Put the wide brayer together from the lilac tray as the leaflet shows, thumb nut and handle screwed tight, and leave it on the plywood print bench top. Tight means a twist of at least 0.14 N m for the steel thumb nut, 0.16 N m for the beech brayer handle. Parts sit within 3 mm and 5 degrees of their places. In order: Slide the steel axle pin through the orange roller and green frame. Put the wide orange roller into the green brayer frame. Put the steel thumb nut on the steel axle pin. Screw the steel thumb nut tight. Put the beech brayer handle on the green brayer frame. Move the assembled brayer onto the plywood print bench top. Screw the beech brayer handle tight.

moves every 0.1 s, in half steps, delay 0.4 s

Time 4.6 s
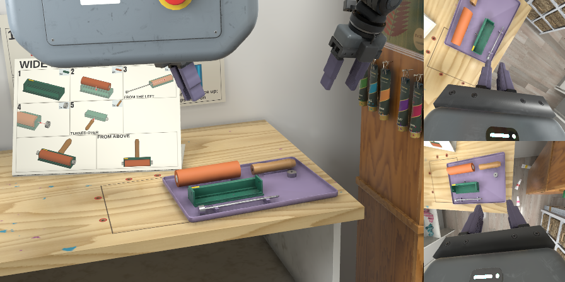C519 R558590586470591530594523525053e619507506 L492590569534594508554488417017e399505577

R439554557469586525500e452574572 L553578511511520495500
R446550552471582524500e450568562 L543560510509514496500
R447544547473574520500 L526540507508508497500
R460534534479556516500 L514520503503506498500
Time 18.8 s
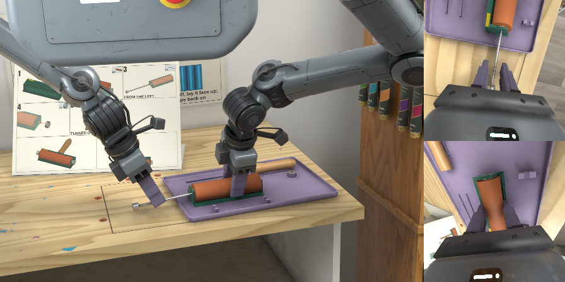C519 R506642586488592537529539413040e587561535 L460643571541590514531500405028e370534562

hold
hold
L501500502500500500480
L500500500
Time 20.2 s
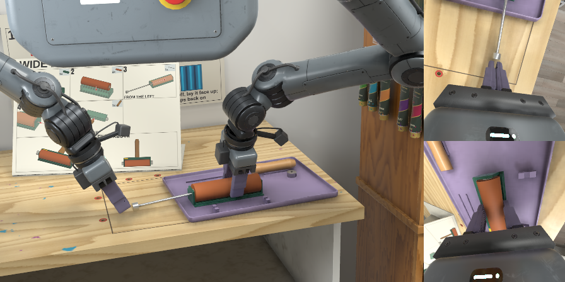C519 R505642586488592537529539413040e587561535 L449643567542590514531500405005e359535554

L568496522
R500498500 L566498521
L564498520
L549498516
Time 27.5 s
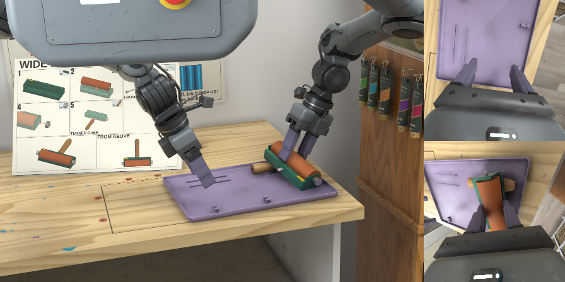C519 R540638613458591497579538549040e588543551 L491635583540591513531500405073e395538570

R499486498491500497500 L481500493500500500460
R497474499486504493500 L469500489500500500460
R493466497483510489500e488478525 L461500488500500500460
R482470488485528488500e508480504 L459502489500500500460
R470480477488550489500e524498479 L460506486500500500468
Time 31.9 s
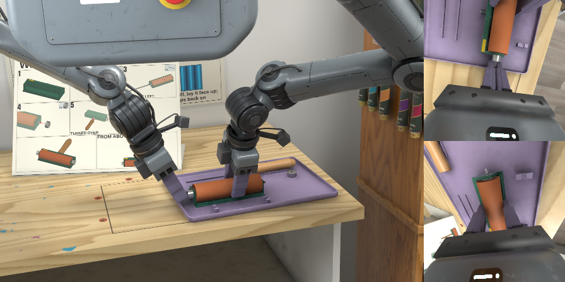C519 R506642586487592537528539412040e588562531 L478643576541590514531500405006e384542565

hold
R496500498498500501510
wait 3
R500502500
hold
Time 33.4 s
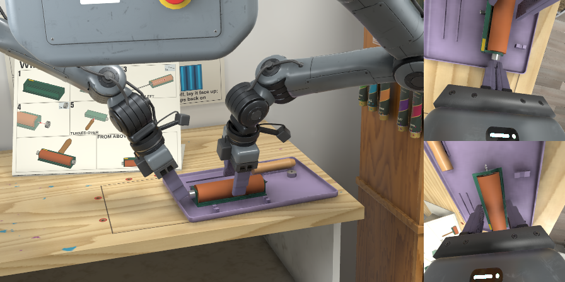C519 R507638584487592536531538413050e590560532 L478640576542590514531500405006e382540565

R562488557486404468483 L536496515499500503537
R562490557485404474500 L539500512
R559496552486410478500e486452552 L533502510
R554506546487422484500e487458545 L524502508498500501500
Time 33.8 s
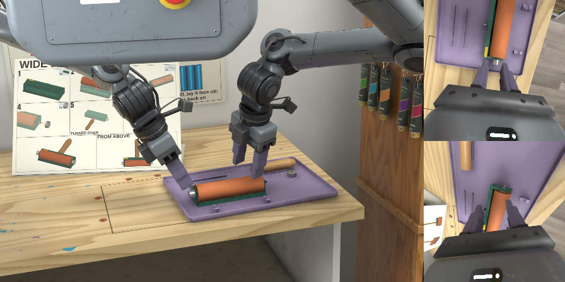C519 R518632592490596525577524440050e590552542 L482634579542590514531500405043e386538568

R548516540489434491500 L515502504
R544524533490444492500
R536524529491454494500
R524518522495466496500
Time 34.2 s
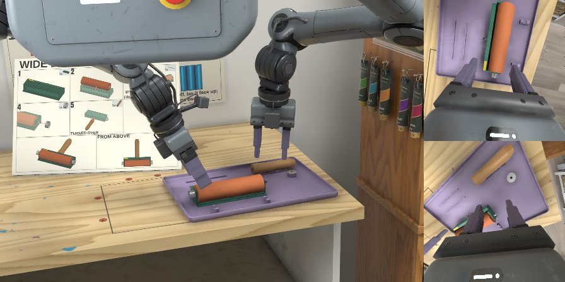C519 R531631604496599509600503503049e587543553 L490634582541590513531500405073e394539570

R516510513498480497500
hold
hold
hold
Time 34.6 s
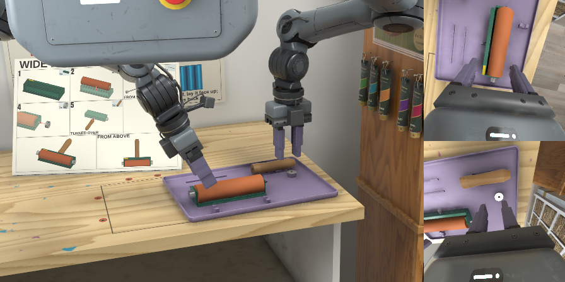C519 R540635611499600501591500542033e583541557 L491635582540591513531500405073e395539570

hold
hold
R500510500 L504508502
R500522500 L509516503
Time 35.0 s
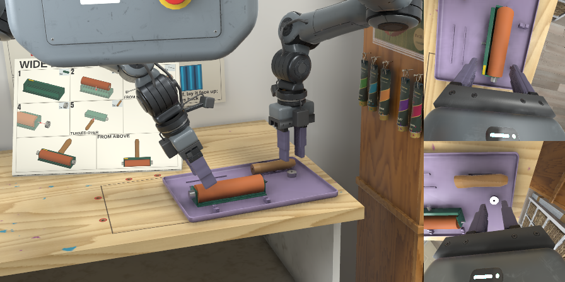C519 R541636612500600500588500547033e582541558 L491635582540591513531500405073e395539570

R498530501 L514524503
R498532501 L515528504
R498528501 L515528504
R500524500 L514526503
R500518500 L509522503
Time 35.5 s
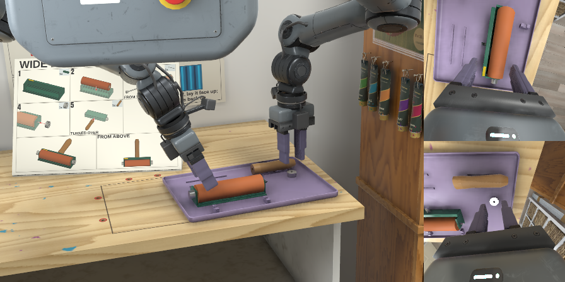C519 R541639612500600500588500547033e581543558 L492637583540591513531500405073e397541570

R500514500 L507516503
L504510502
hold
R500500500
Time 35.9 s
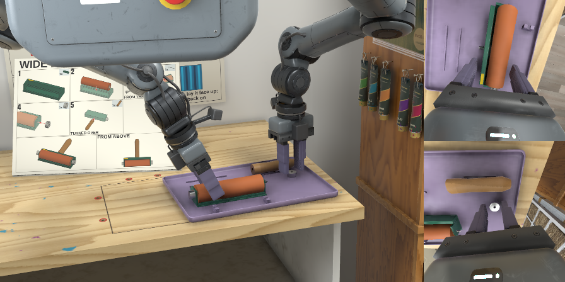C519 R541645612500600500588500547033e579545558 L495643584540591513531500405073e401544569

R500500500500500500482 L499498498500500500460
L500500500500500500460
L500500500500500500460
R500500500
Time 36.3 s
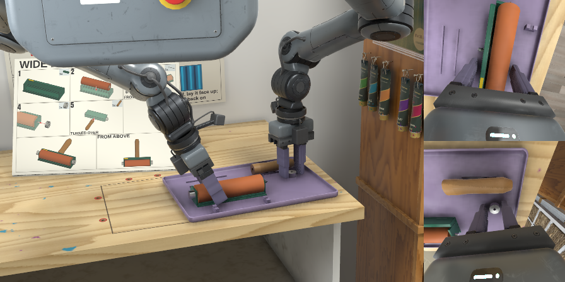C519 R541647612500600500588500547033e578545558 L496645584540591513531500405073e402545568

L500500500500500500460
L498500501500500500460
L498500501501500502460
L500500500501500502460
hold
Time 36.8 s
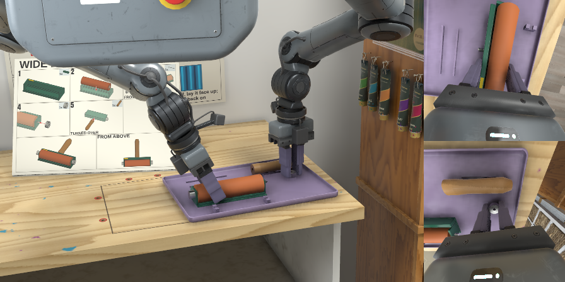C519 R541647612500600500588500547021e578545558 L496645584540591513531500405052e402545568

L500500500500500500500
hold
hold
hold
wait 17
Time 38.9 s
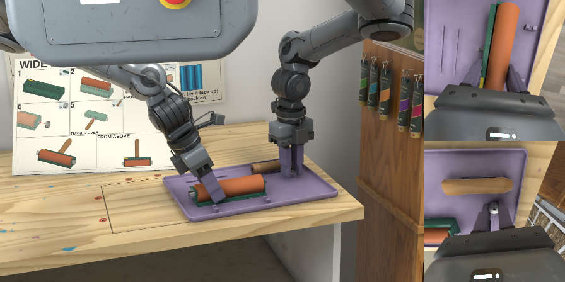C519 R541647612500600500588500547021e578545558 L496645584540591513531500405052e402545568

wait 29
R503492501 L500492500
R504478499498500501500 L500480500
R506460498499496506500 L503464501498500497500
R506446494498488511500 L502454496493502493500
R499438477494472528500 L506456487483504482500
R491432458493458543500 L507460478472506473500
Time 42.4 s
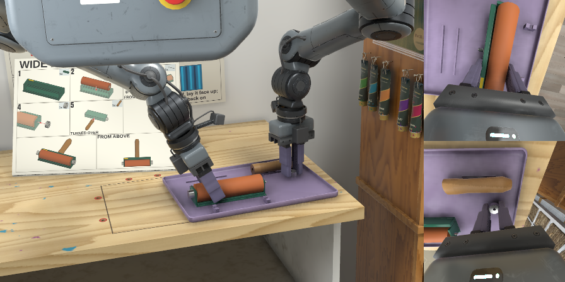C519 R541645612500600500588500547021e579544558 L496643583540591513531500405052e402544569

R490428444496448553500 L507464471462508465500
R486426439499444560500 L508466468457510461500
R485424438504444564500 L506466470456512462500
R486422439511446567500 L505464468454512463500
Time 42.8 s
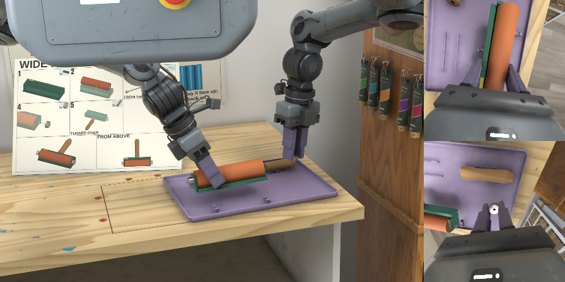C519 R541631607481598495576518563021e590538552 L497634581551586500527484405052e395542569

R486420439517450570500 L505464468452512464500
R486420439522456569500 L504464466452514464500
R486426442522464567500 L503464469455516465500
R485436448523470559500 L501464473459514470500
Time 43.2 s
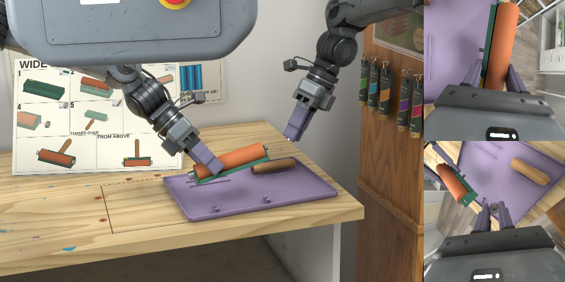C519 R538615594444581483530539587021e602533541 L498626574571564469510448415052e389545565

R476462461517480544500 L500472481467512479500
R468490473509490525500 L501482487478508485500
R471504485 L500490493490504492500
R480506492
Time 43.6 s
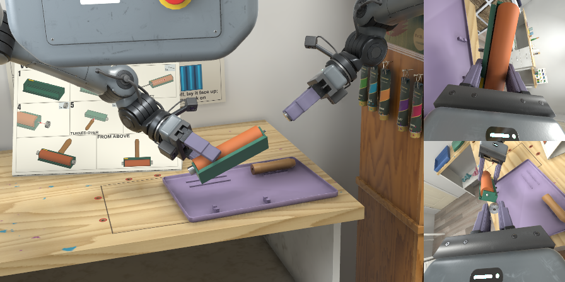C519 R535598581418550474486527595021e608530532 L499619567578530445485423438052e394551564

R491504497
R497502499
hold
hold
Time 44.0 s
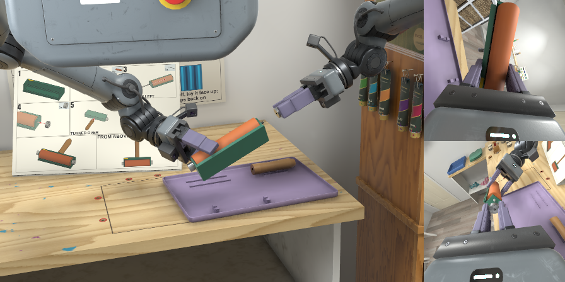C519 R529598577414542472479521596021e608531531 L499617565577519440478419446052e397552564

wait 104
R492504498
R484508494
R476512489
R475512490
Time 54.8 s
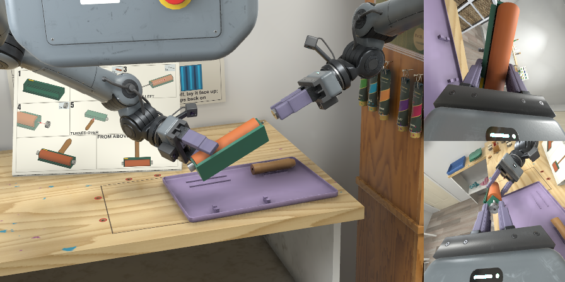C519 R529598577414542472480521596021e608532531 L499617565577519440478419446052e397552564

R479510494
R485506496
R491504497
R493504497494504499500 L501500502502500499500
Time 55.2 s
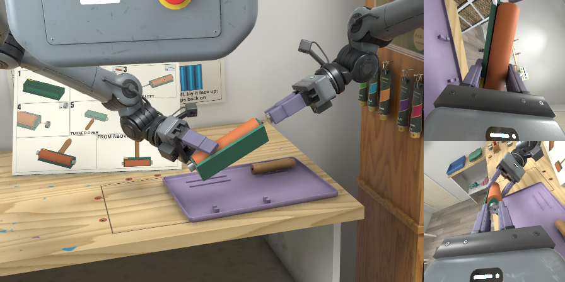C519 R524600575414542472479521596021e607533531 L499617565577519440478419446052e397552564

R496502498458520487500 L501500502511494502500
R497500499419540475500 L502498503521488506500
R494500499401548470500 L501500504524486508500
R496500498397550467500 L501500504526488507500
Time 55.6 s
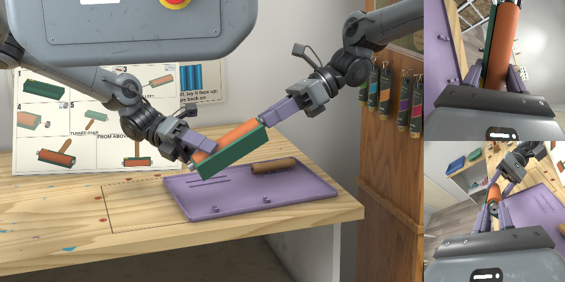C519 R522602575414542473481523595021e607535530 L499617565577519440478419446052e397552564

R497500499397550467500 L502500506526488507500
R496500498397550467500 L501498504525486510500
R496500498397550467500 L501498504524486508500
R496500498397550467500 L501500504526486507500
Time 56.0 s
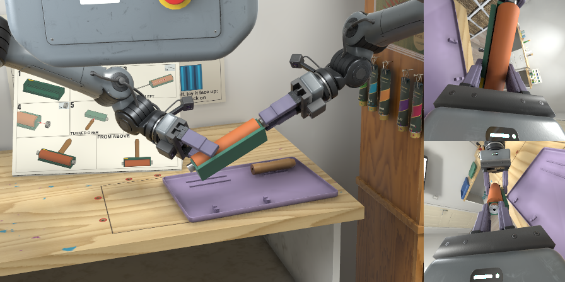C519 R522602575414542473520578559021e607537529 L499617566581534451488429430052e387551561

R497500499397550467500 L502500506526486507500
R497498499397550467500 L502498506525486510500
R496498498397550467500 L501498504525488510500
R496500498397550467500 L501500504525488510500
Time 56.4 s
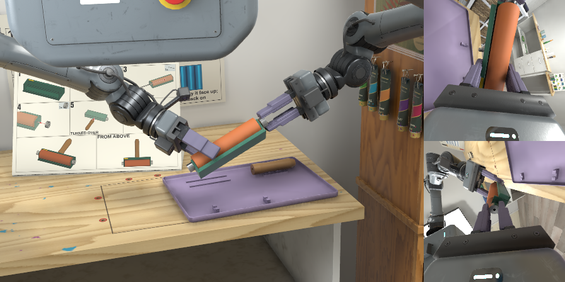C519 R522602575414542473549584477021e606540528 L498617567582547468499444417052e379550559

R494500499397550467500e497502502 L501500504525488510500e488494496
R496500498397550467500 L501500504525488510500
R497500499398550469500e498504501 L502500506527488508500
R496500498395550469500e500500500 L501500504527488508500
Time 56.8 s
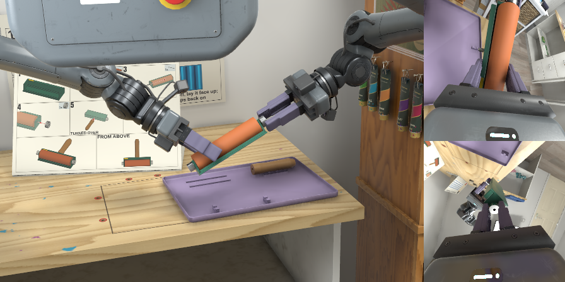C519 R522602575414543473541527413021e604543527 L498617568581557486511462408052e374549557

R496500498395550469500 L502498503525486510500
R497500499397550467500e500498500 L502498503525488510500
R496500498397550467500 L502498503526488507500
R497500499397550467500e500498500 L502498503526488507500
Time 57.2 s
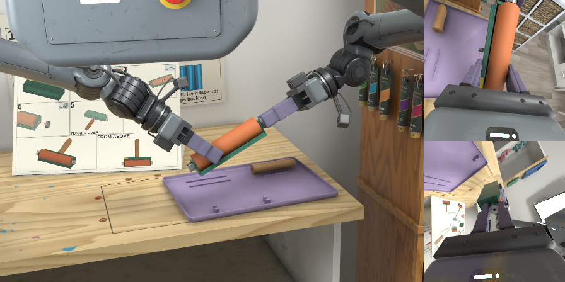C519 R522602575414543473502449414021e604543528 L498617568578562507522482404052e372550555

R496502498397552467500 L501498502527488508500
R497500499397552467500e499504496 L502496503527488508500
R498500497397550467500e501496502 L502496503527488508500
R499500498404546470500 L502496503524488508500
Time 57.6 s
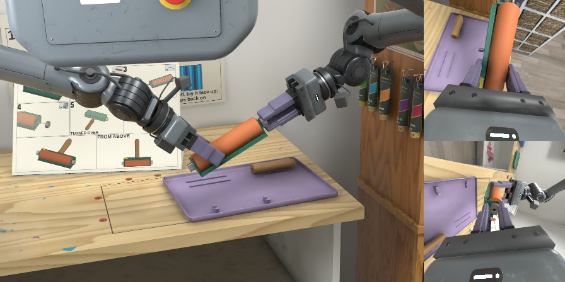C519 R522602575414543472462410480021e604543528 L497617569572564527533502405052e372553552

R499502498440530482500 L501498502515492504500
R496502498478512493500 L501500502
hold
hold
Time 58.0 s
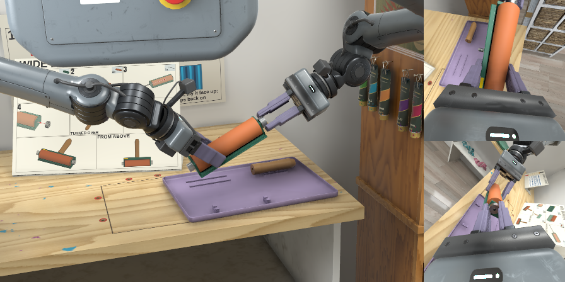C519 R522601575414542472450437559021e604543528 L497616570565561545541523412052e375558550

hold
hold
hold
hold
hold
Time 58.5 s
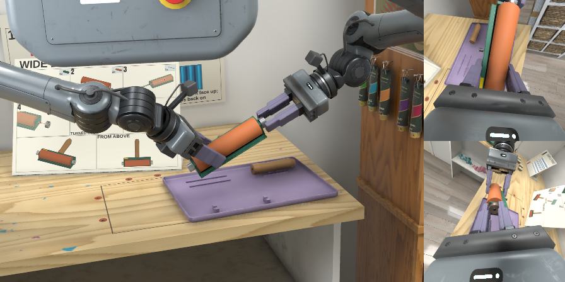C519 R522602575414543473451444567021e604544527 L497616570564561548541525412052e375559549

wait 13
R497500499497500499510
R497500499501498502508 L503500501497500499500
R499500498538480513500 L506500501488506496500
R499500498580460526500 L507500500478512493500
R497500499600450532500 L504500499472514490500
R498500501603450533500 L501502497472514490500
R501498502601450534500e507480507 L502502496472514490500
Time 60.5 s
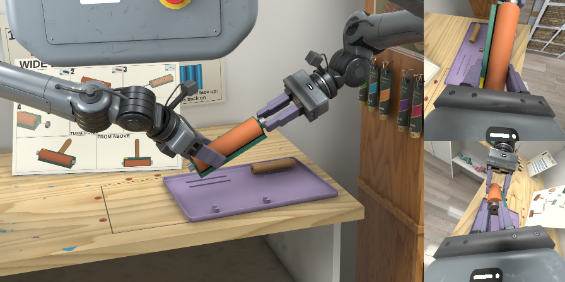C519 R522602575414542472450436558021e604544528 L497616569565562544540521411052e374558550

R503498501600450532500 L503500498472514490500
R501498502602450531500 L502500496472514490500
R499500498601450534500 L501500497472514490500
R500500500601450534500 L499500496470514491500
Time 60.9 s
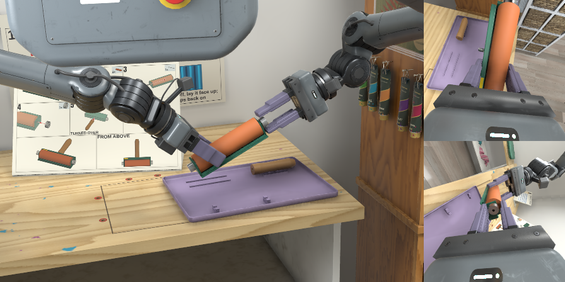C519 R521602574414542472464410477029e605540529 L498617569573564523531499405052e372553552

R503500501602452531500 L502498499472514490500
R501498502603452533500 L503498498472514490500
R500500500601450534500 L501498494472514490500
R500500500600450532500 L501498497472514490500
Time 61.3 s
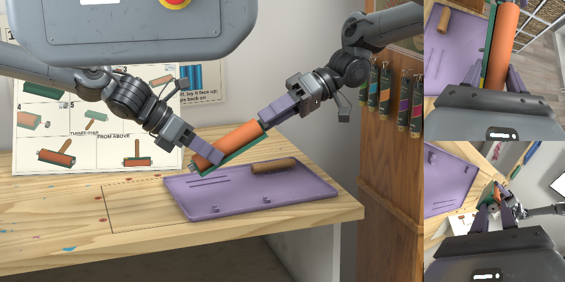C519 R521602574414542472505451413029e606537530 L498617568579562501520476405052e373550555

R500500500602450531500 L502498499472514490500
R502500499603450533500e504480507 L502498496472514490500
R501500502601450534500 L501498494472514490500
R501500502601450534500 L501498497472514490500
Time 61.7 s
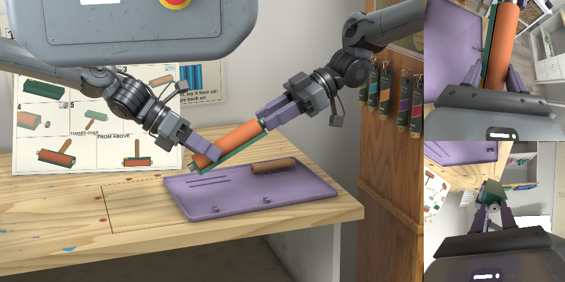C519 R521601575414542472542529414029e607535531 L498617567582554479507455411052e376550557

R500500500602450531500 L501496497472514490500
R502498499603452533500 L502496496472514490500
R502500499601450534500 L502496496472514490500
R501500502601450534500 L501496494472514490500
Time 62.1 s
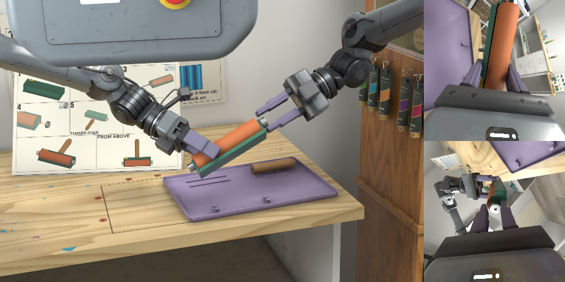C519 R521602575414542472548585480029e607531532 L499617566582541460494436423052e383551560

R499500503595454531486 L501498497475512490500
R500500500561470520500 L502498499484508494500
R502500499518492505500 L500498500496502498500
R500500500463518488500 L498498501512494504500
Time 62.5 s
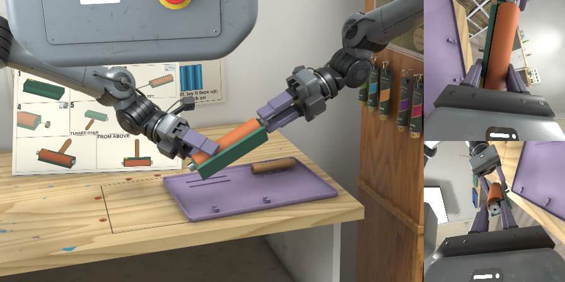C519 R522601575414542472518577561029e608529533 L499617565579525443481422440052e394552563

R499500498420538474500 L498502504524488508500
R497500499401548467500 L498502504529484507500
R500500500399550466500 L498502504527484508500
R500498500398550469500 L499500506527486508500
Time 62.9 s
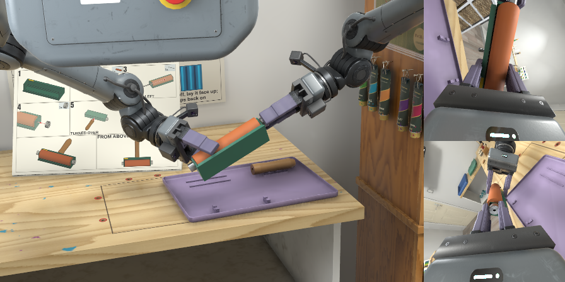C519 R522602575414542472510568573021e608528533 L499617565578522441480421443052e396552563

R500498500399550466500 L497500507527486508500
R498498501399550466500 L499500506527484508500
R499500498397550467500e499506498 L498502504528484510500
R499498498398550469500 L499500506528486510500
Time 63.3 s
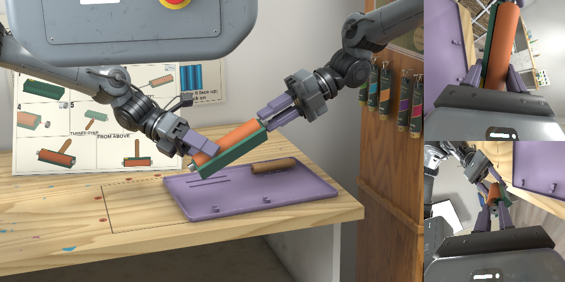C519 R522602575414542472544590498021e608531532 L499617566581539457491434425052e384551560

R500498500400550468500 L499500506528486510500
R500498500397548467500 L499500506528486510500
R497500499397548467500 L498502504527486511500
R498500501397550467500 L498502504527486511500
